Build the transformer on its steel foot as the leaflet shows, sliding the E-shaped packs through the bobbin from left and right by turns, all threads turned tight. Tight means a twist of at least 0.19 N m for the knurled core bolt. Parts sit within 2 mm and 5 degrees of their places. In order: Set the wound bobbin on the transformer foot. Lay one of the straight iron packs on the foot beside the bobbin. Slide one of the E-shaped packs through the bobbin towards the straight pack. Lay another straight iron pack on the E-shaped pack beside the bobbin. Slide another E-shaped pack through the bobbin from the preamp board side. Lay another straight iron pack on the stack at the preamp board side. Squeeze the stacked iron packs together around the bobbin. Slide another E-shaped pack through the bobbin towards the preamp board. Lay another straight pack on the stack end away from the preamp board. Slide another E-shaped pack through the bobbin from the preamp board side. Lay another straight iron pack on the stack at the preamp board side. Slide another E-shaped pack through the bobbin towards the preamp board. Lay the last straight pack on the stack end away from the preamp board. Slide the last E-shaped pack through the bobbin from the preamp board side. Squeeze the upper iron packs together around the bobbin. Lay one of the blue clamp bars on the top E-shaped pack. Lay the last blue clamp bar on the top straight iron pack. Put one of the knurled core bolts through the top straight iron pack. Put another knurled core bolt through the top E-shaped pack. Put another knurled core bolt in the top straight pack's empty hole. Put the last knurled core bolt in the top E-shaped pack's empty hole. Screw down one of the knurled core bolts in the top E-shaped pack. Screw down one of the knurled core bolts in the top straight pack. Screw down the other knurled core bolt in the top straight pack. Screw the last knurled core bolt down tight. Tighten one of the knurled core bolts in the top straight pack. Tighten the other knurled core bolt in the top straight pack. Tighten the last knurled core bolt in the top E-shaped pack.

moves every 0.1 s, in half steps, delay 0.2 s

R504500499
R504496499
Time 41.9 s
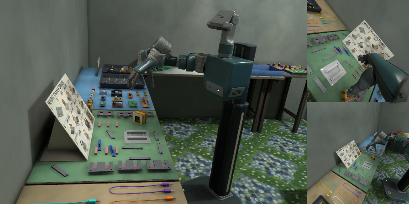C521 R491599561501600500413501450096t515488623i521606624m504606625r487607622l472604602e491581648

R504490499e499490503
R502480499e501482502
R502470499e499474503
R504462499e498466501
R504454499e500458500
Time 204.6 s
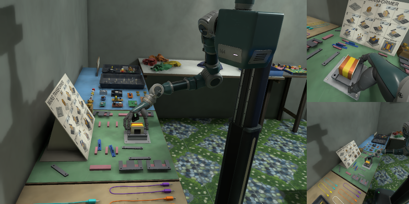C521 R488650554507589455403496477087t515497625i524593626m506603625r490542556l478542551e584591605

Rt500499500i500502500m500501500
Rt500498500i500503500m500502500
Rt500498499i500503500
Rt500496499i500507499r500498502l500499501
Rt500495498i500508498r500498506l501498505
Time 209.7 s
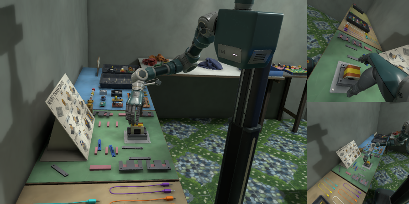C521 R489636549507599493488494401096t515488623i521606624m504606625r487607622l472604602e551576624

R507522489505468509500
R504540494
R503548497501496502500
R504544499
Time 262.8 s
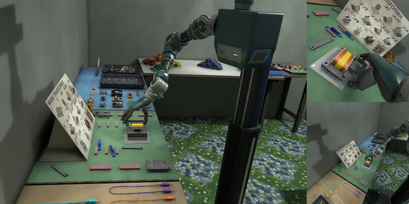C521 R488647563501600500403501476093t522509626i523621617m504613623r486625614l472601604e531551634

hold
R506500500500498500500e494492500
R510502498
R509504497499498498500
R511504496501498497500
R509500495
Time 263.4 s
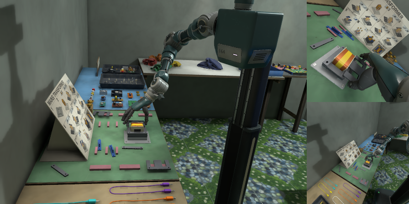C521 R489648563501600500403501475093t522509626i523621617m504613623r486625614l472601604e531551634

R505498492
R503498490
R502498489
R504498488
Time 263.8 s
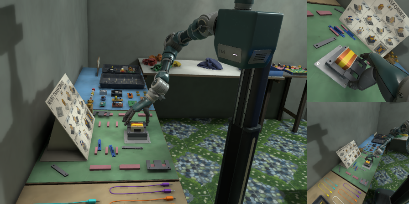C521 R490648562502600500403502474093t522509626i523621617m504613623r486625614l472601604e531552634

R504496488
R504496488
R504498488
R504498488
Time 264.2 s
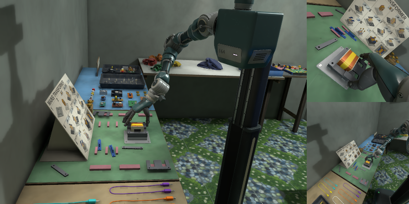C521 R490648560502600500403502474093t522509626i523621617m504613623r486625614l472601604e531554633

R504498488
R504498488
R504498488
R504498488
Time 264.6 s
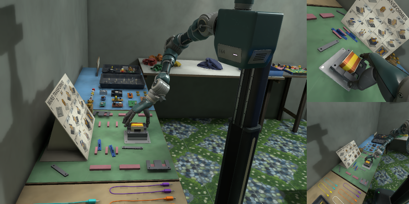C521 R491648557502600500403502474093t522509626i523621617m503613623r486625614l472601604e531556632

R504498488
R504498488
R504498488
R504498488
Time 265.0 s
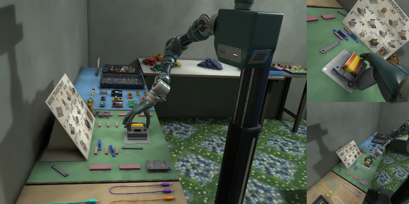C521 R491648555502600500403502474093t522509626i523621617m503613623r486625614l472601604e532558631

R504498488
R504498488
R504498488
R502498489
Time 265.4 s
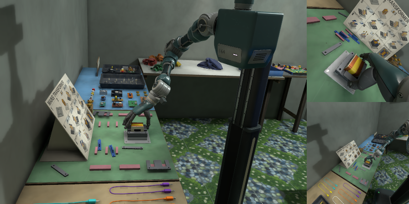C521 R491648552502600500403502474093t522509626i523621617m503613623r486625614l472601604e532560630

R503498490
hold
hold
hold
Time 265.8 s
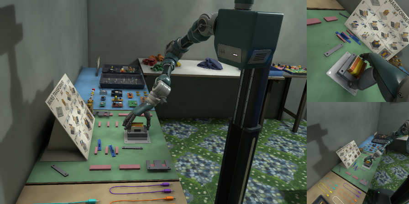C521 R492649550502600500403502474093t522509626i523621617m503613623r486625614l472601604e532562629

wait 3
R502500499500498500500
R501502497
R501502497
R504500499
hold
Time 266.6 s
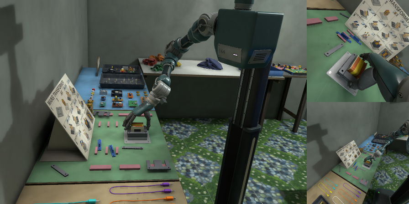C521 R491649550502600500404502473093t522509626i523621617m503613623r486625614l472601604e532562629

hold
Rt494494500i500504497m500505499l499503498
Rt494499501m500506498
Rt494503502m500508498
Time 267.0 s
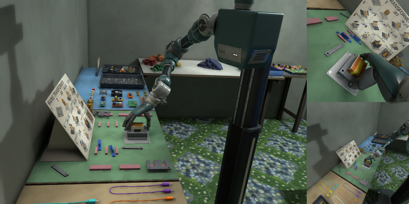C521 R492649550502600500404502473093t522509626i523621617m503614623r486625614l472601604e532562628

R502500499t497501501m500504499
Rt498492499m500499501
Rt497481496m500496501
Rt497483496
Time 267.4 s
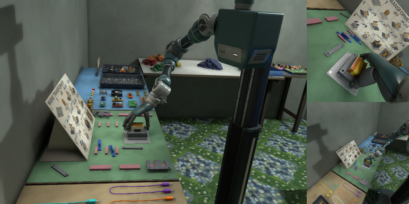C521 R492649550502600500404502473096t515507627i523622617m503621622r486625614l472601604e532562628

Rt497490497m500498501
hold
hold
R502484499t499500500
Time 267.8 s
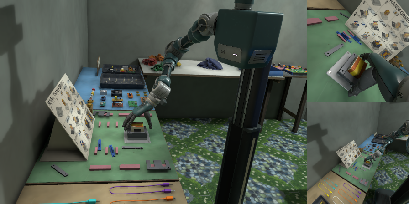C521 R492649550502600500404502473096t512490623i523622617m503617623r486625614l472601604e532562628

R503468501
R501456508
R499450515t500499500
R500454517
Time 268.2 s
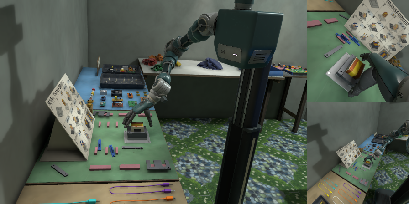C521 R492645550502600500404502473096t511489623i523622617m503617623r486625614l472601604e531560629

R500466513
R502482506
hold
hold
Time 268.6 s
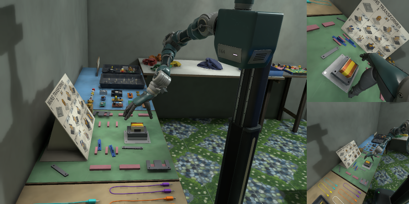C521 R491637554502600500404502473096t511488623i523622617m503617623r486625614l472601604e529551633

hold
Ri500503498m501498501
Rt501500500i498498501m500480502r500491504l499501499
Rt503500500i495491504m501446490r501455506l501482505
Rt504499500i494486506m502435464r503422480l506451496
Ri495490504m502455454r504432451l508441469
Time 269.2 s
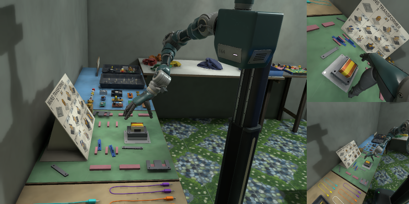C521 R491636554502600500404502473096t511488623i522621617m504610625r486623615l472601604e529550633

Rm502482468r502466452l504462452
Rt501500500r501494476
Rm500499493l500500487
Rr500500498l501500498
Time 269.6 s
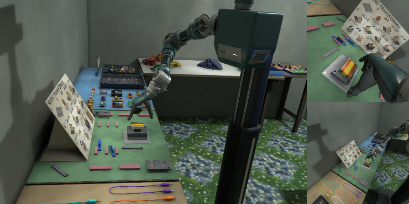C521 R491636554502600500404502473072t515488623i516604624m506545581r490540576l479538576e529550633

Rr500500498l501500498
Rr500500498
Rr500500498
Rr500500498
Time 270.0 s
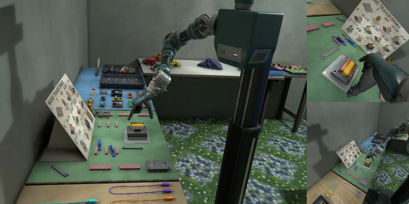C521 R491636554502600500404502473071t515488623i515605624m506544574r490540569l479538561e529550633

Rr500500498l500501499
R501496496500496500500t500509501i500496501
R500486487500486500500t500515501i500491501
R497478474499472503500t500514499i500488501
R493480458499456503500t500512493i500491499
R489488447500442500500t501513485i500490491
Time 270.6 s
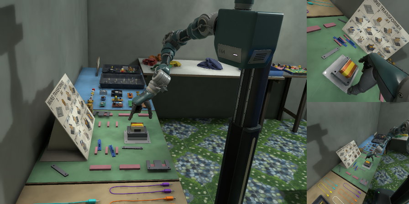C521 R491635553503600500405502469060t515497624i515599626m506544574r490540567l479539560e528549633

R486496439500434500500t501510485i500489484
R486498437498430501500t501509490i501490484
R487498435498428501500t500510496i501491491
R486498437499428503500t500508498i501490497
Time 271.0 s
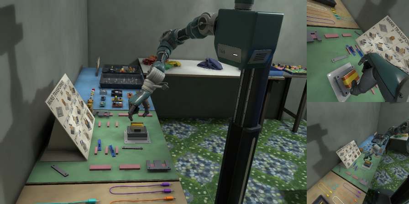C521 R488633542502600501425502434034t516514611i515582617m506544574r490540567l479539560e523549631

R486500437499432503500t500504499i500494499
R487506441499434503500i500495500e445502448
R490530442500436500500i500497500e446516434
R489554447500440500500
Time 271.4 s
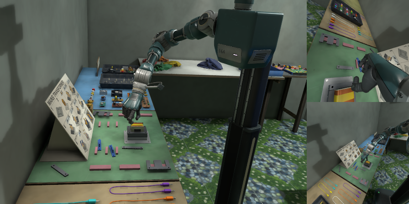C521 R485633529501600500468501405019t516523606i517571608m506544574r490540567l479539560e513550622

R498572465498462501500t500499500r500500499
R503578486498484501500t501502500i501496499m500500499r500501498l500500499
R506566500i500499500m501500500r500500499l500499500
R504542501i500498499m501500500l500499500
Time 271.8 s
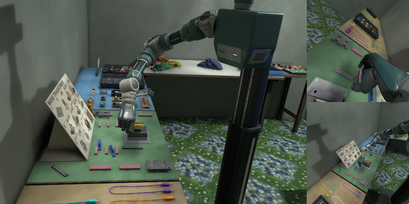C521 R482643518501600500507500400018t516523606i517568608m506544574r490540567l479539560e504556608

R502520499t500501500i500502500m500500501l500500501
hold
hold
hold
